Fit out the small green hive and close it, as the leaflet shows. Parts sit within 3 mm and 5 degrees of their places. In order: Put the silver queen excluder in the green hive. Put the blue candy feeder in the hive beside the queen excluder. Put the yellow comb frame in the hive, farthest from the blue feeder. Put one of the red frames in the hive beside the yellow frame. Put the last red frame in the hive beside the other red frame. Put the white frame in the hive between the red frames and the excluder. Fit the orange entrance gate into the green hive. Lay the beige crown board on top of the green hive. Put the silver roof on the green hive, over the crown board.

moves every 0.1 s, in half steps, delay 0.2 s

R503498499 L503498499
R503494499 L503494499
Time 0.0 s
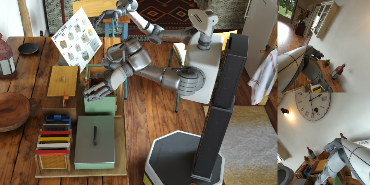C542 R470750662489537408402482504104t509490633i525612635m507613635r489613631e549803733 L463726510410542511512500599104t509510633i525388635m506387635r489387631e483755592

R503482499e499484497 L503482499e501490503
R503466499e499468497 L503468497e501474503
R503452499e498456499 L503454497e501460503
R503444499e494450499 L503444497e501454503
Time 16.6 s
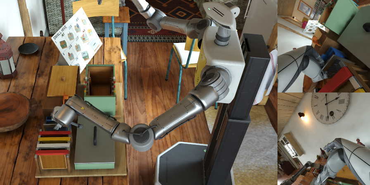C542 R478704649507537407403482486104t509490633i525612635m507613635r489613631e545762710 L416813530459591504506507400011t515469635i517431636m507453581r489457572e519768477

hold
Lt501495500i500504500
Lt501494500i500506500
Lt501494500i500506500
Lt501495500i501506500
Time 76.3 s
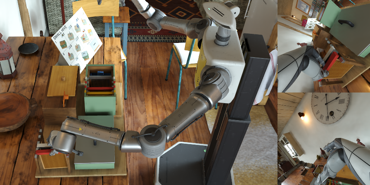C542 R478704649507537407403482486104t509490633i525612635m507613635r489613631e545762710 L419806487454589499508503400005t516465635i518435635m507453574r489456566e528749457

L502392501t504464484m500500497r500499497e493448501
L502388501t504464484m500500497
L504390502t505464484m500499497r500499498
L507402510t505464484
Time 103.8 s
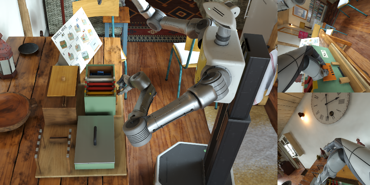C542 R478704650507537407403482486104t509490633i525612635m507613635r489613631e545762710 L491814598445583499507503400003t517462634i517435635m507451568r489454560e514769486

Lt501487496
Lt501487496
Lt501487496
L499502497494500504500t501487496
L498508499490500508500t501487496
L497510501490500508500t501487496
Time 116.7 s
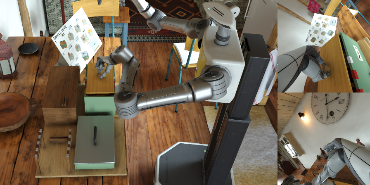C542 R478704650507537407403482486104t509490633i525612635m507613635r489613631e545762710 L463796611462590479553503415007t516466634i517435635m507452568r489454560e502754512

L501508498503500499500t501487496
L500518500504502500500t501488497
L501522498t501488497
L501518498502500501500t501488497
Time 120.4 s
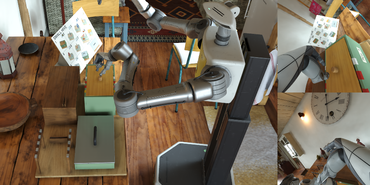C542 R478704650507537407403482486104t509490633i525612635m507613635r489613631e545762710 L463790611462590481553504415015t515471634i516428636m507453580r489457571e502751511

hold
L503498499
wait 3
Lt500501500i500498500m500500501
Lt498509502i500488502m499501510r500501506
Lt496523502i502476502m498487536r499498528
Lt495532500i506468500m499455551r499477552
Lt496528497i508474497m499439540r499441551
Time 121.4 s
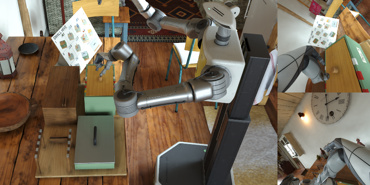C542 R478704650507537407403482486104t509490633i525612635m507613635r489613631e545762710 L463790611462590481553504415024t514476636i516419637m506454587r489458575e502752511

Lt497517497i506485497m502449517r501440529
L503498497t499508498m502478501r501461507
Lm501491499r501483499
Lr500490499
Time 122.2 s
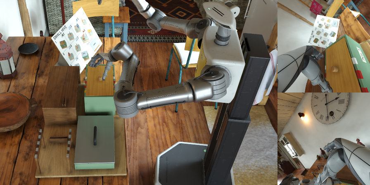C542 R478704650507537407403482486104t509490633i525612635m507613635r489613631e545762710 L463789609462591482555506416102t509508634i524389635m507391636r489393632e502751510

L491500399518468499500t502491500i501509500m500511500r500509500
L489504398518466499500t502490500i501509500m500510500r500511500
L489506398517466501500t502490500i500510500m500510500r500511500e535522424
L491508399515466500500t502490500i500509500m500511500r500511500
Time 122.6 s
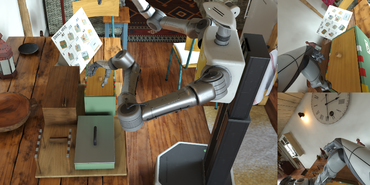C542 R478704649507537407403482486104t509490633i525612635m507613635r489613631e545762710 L461789588466593485573516434072t511494634i525405636m506407636r489407631e508757491

L492508397515468500500t502490500i500510500m500511500r500510500
L492510397517466501500t502490500i500510499m500511499r500510500
L497516397517466501500t502490500i500511499m500506499r500505500
L502526400517466501500t502491500i500506500m500505500r500505500e554524435
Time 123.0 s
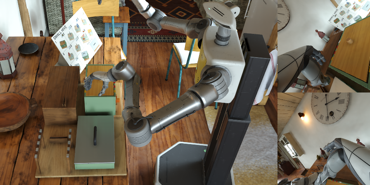C542 R478704650507537407403482486104t509490633i525612635m507613635r489613631e545762710 L459790570468594488585523452049t513483634i525416636m506420636r489419631e515760479

L506536400517468501500t500497500i500504500e558520436
L514546403515468500500t500497500i500503500
L518554407516468499500t500497500
L522562413515470500500t501487497i499507498m500504498
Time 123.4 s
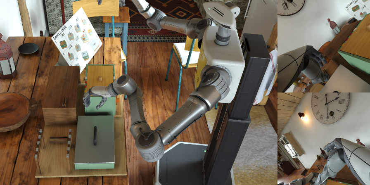C542 R478704649507537407403482486104t509490633i525612635m507613635r489613631e545762710 L460798546470595494594528481033t515474634i525425635m506426635r489426631e530767461

L524560423513474501500t500499500i500501500m500501500
L524552438509480500500
L516534461506486501500m500498501e532512482
L508516482
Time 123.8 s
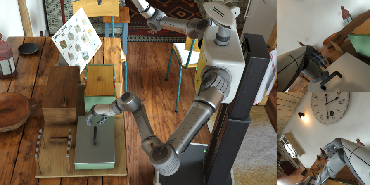C542 R478704649507537407403482486104t509490633i525612635m507613635r489613631e545762710 L465809532471596498596529500024t516468633i525428635m506428635r489426631e542773454

L502504495500498500500
hold
hold
hold
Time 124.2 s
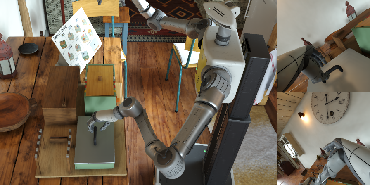C542 R478704649507537407403482486104t509490633i525612635m507613635r489613631e545762710 L466813528471596498596529505029t515472634i525427635m506427635r489426631e546774451

hold
hold
L502498501
hold
L502498501
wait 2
L496518500
L487536499
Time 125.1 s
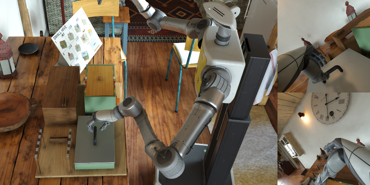C542 R478704649507537407403482486104t509490633i525612635m507613635r489613631e545762710 L466813528471596498596529504029t515472634i525427635m506427635r489426631e546774451

L487542499
L490534498
L494530499
L496524500
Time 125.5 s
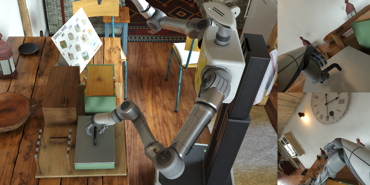C542 R478704649507537407403482486104t509490633i525612635m507613635r489613631e545762710 L463820528471596498596529504029t515472634i525427635m506427635r489426631e547778453

L498514499
L500504500
hold
hold
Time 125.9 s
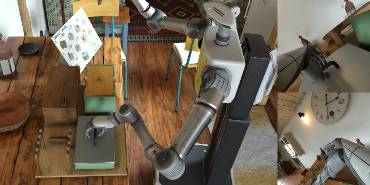C542 R478704649507537407403482486104t509490633i525612635m507613635r489613631e545762710 L462824528471596498596529504029t515472634i525427635m506427635r489426631e547780454

Lt501496500i500502500m500504500r500504500
Lt501495500i500504500m500505500r500505500
Li500504500m500505500r500505500
Lt501496500i500504500m500505500r500505500
Li500504500m500505500r500505500
Lt501497500i500504500m500505500r500505500
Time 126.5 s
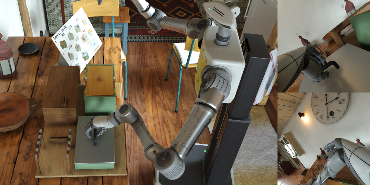C542 R478704649507537407403482486104t509490633i525612635m507613635r489613631e545762710 L462824528471596498596529504020t516467634i525431635m506432635r489431631e547780454

Lt501497500i500504500m500506500r500506500
Lt501496500i500504500m500505500r500506500
Li500504500m500506499r500506500
Lt500499500i500505500m500506499r500505500
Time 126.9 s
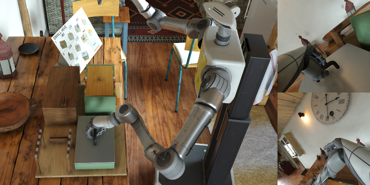C542 R478704649507537407403482486104t509490633i525612635m507613635r489613631e545762710 L462824528471596498596529504010t516463634i525436635m506439636r489438632e547780454

Lt500501500i500505500m500504500
Li500505500
Lt500497499i500501499
Lt501488497i499504498m500502499r500503499
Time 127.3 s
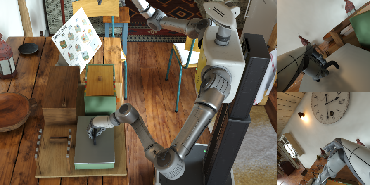C542 R478704649507537407403482486104t509490633i525612635m507613635r489613631e545762710 L462824528471596498596529504004t516463634i525441635m506445635r489443632e547780454

Lt502481494i498508496m500504497r500504498
Lt502480493i498509497m500505497
L502488501t501483494r500504498
L502470501t501484494e488482497
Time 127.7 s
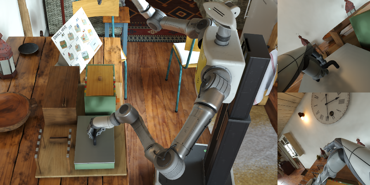C542 R478704649507537407403482486104t509490633i525612635m507613635r489613631e545762710 L462824528471596498596529504000t517458633i524444634m507447634r489444632e548780454

L503442499t501484494i498509496e483468494
L502414501t501484494e477458492
L500396500t501484494m499503499e473448492
L500386500t501484494e470442493
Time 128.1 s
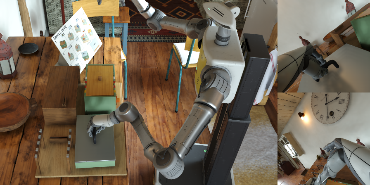C542 R478704649507537407403482486104t509490633i525612635m507613635r489613631e545762710 L462817528471596498596529505000t517458633i524444635m507447634r489445631e545775452

L498382499t501484494e473440492
L497382501t501484494e470438497
L498386504t500484494e468438503
L497396507500498500500t500484494i499509496e469446506
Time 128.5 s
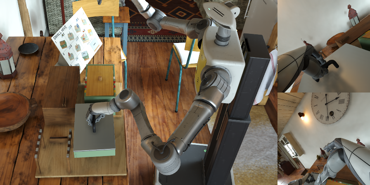C542 R478704649507537407403482486104t509490633i525612635m507613635r489613631e545762710 L462798528471596498596529505000t517458633i524445634m506448634r489445631e541766451

L494418517t500484494e464458516
L493444525t500484494
L492470536t500484494
L491486549t500484494
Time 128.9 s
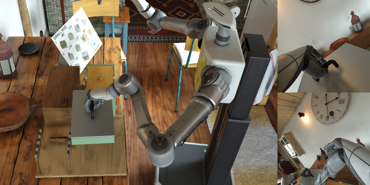C542 R478704649507537407403482486104t509490633i525612635m507613635r489613631e545762710 L460777530471596499595529505000t517457633i525445634m506448634r489446631e535755452

L490494559t500484494
L490496570t500485494
L491496582t500484494
L493496592t499484494e443512586
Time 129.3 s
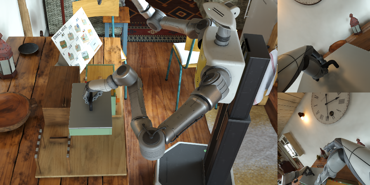C542 R478704649507537407403482486104t509490633i525612635m507613635r489613631e545762710 L457774541471596498596529505000t517457633i525445634m506448634r489445631e524756464

L496496599t499485495e444506593
L500496606t499485494e447504601
L505496610500500500500t499484494m500503498e452506605
L509496610t499484494e458504606
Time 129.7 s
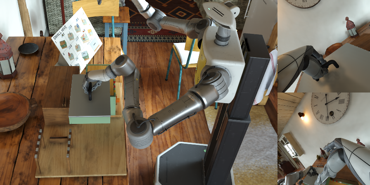C542 R478704649507537407403482486104t509490633i525612635m507613635r489613631e545762710 L455774558471596498596529505000t517457633i525445634m506448634r489445631e515758477

L513502607t499484494e467504601
L515512602t499484494e477508599
L517522593t499485494r500502499e485514594
L518530585t499485495e492516580
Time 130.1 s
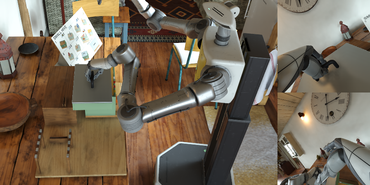C542 R478704650507537407403482486104t509490633i525612635m507613635r489613631e545762710 L456776584471596498596529506000t517457633i525445634m506448634r489445631e505760504

L518524572t499485495e496512571
L518512561t499485494e497504560
L517500550t499484494
L513496539t499484494
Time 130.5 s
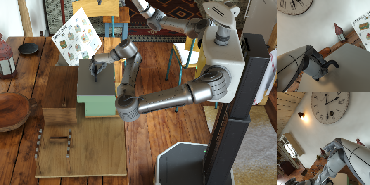C542 R478704650507537407403482486104t509490633i525612635m507613635r489613631e545762710 L459781600471596498596529506000t517457633i525445634m506448634r489445631e504762516

L510494527500500500500t499484494
L508494517t498485494
L506494507t498485494
L505496502t498485494
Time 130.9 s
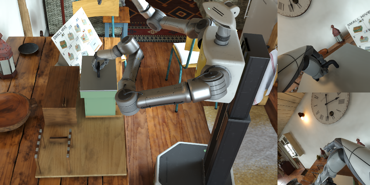C542 R478704650507537407403482486104t509490633i525612635m507613635r489613631e545762710 L461782610471596497596529506000t517457633i525445634m506448634r489445631e504762526

L504496500t498485494
Lt498485494
Lt498485494
Lt498485494
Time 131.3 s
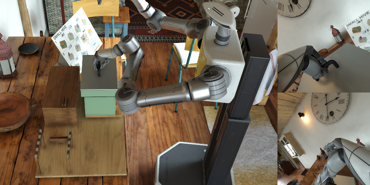C542 R478704650507537407403482486104t509490633i525612635m507613635r489613631e545762710 L461782611471596498596529506000t517457633i525445634m506448634r489445631e504762527

Lt498485494
Lt498485494
Lt498485495
L502494495t498485495
Lt498485494
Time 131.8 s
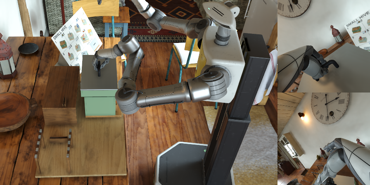C542 R478704650507537407403482486104t509490633i525612635m507613635r489613631e545762710 L461782611471596498596529506000t517457633i525445634m506448633r489445631e504762527

Lt498484494
Lt497484494
Lt497485494
L504496500t497485494
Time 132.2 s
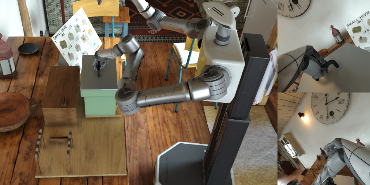C542 R478704650507537407403482486104t509490633i525612635m507613635r489613631e545762710 L461782610471596498596529506000t517457633i525445634m506448633r489445631e504762526

L509500504t497485494
L514506508t497485494
L510512507t497485494m500503498
L506516501t497485494
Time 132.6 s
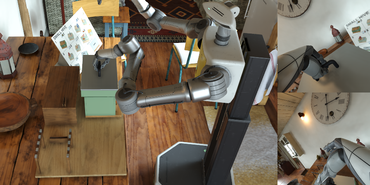C542 R478704650507537407403482486104t509490633i525612635m507613635r489613631e545762710 L462783611471596498596529505000t517457633i525445634m506448633r489445631e504762527

L502518496t497485494
L502518496t497485495
L501518494t497485495
L501516494t497485494e502504492
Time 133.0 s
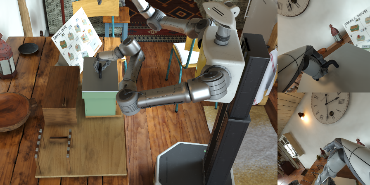C542 R478704650507537407403482486104t509490633i525612635m507613635r489613631e545762710 L463788612471596498596529506000t517457633i525445634m506449633r489445631e505766527

Lt497485494
L502498496t497485494
Lt496486494m500503499
Lt496486494
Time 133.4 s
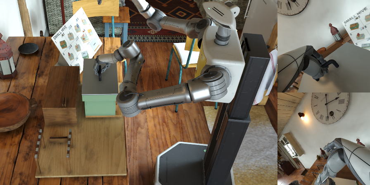C542 R478704650507537407403482486104t509490633i525612635m507613635r489613631e545762710 L462790611471596498596529506000t517457633i525445634m506449633r489445631e505766526

Lt496486495
L501496498t496486495r500501500
L500496500t496486495
Lt496485495
Lt496485495r500502499
Lt496485494
Lt496485494
L503498497t497489496i498507498m500502499
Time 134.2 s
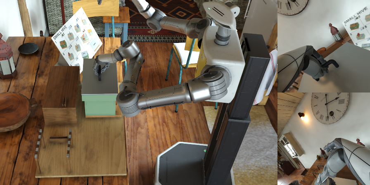C542 R478704650507537407403482486104t509490633i525612635m507613635r489613631e545762710 L462790612471596498596529506000t517457633i525445634m507449634r489445631e505766527

Lt499496499i499502499m500501500r500501500
Lt500501500i500500499m500499500r500499500
hold
L501498498t500501500i500499500m500499500r500499500
Lt500501500i500499500m500498500r500498500
Lt500503500i500497500m500497500r500496500
Lt499508500i501492501m500491501r500491500
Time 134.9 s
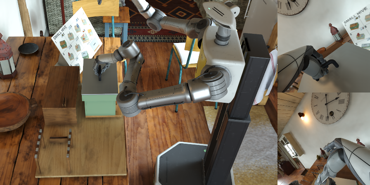C542 R478704650507537407403482486104t509490633i525612635m507613635r489613631e545762710 L462791612471596498596529506000t517458634i525444634m507448634r489444631e505766527

Lt498511500i500488501m500487500r500489500
Lt498511501i500488502m500487501r500488500
Lt499506501i500492501m500489501r500492500
Lt500502500
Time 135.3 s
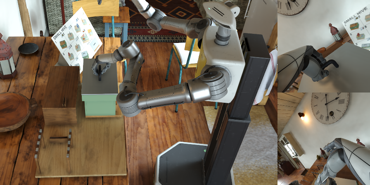C542 R478704650507537407403482486104t509490633i525612635m507613635r489613631e545762710 L462790612471596498596529506016t516468634i525434635m507436634r489434631e505766527

hold
hold
L503494497
L510476498
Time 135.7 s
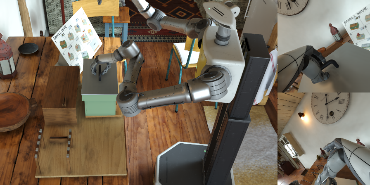C542 R478704650507537407403482486104t509490633i525612635m507613635r489613631e545762710 L462790612471596498596529506027t515471634i525428636m507428635r489428631e505766527

L514456498
L518436499
L520422500e488460512
L520410500e485450513
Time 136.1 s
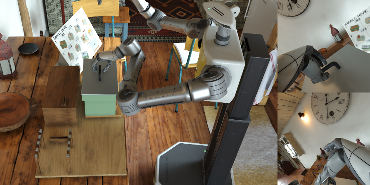C542 R478704650507537407403482486104t509490633i525612635m507613635r489613631e545762710 L464783612471596498596529506027t515471634i525428636m507428635r489428631e504763528

L519406498
L514416498
L512436499e491456509
L507464499e492460498
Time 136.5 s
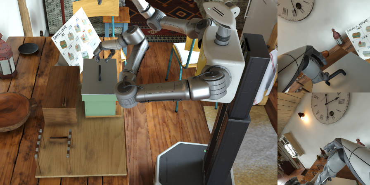C542 R478704650507537407403482486104t509490633i525612635m507613635r489613631e545762710 L467767612471596498596529506027t515471634i525428636m507428635r489428631e502756530

L503484497e494472493
hold
hold
hold
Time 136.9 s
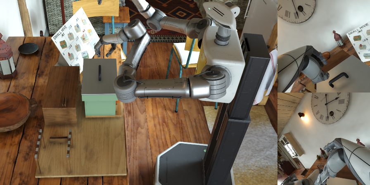C542 R478704650507537407403482486104t509490633i525612635m507613635r489613631e545762710 L468760612471596498596529506027t515471634i525428636m507428635r489428631e500748531

hold
hold
hold
hold
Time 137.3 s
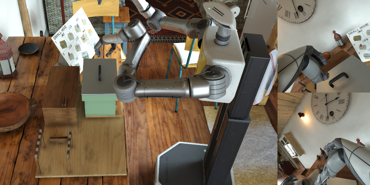C542 R478704650507537407403482486104t509490633i525612635m507613635r489613631e545762710 L468760612471596498596529505027t515471634i525428636m507428635r489428631e501748531

hold
hold
hold
hold
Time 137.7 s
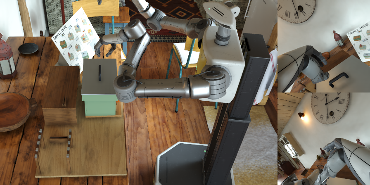C542 R478704650507537407403482486104t509490633i525612635m507613635r489613631e545762710 L468760612471596498596529505027t515471634i525428636m507428635r489428631e501748531

done
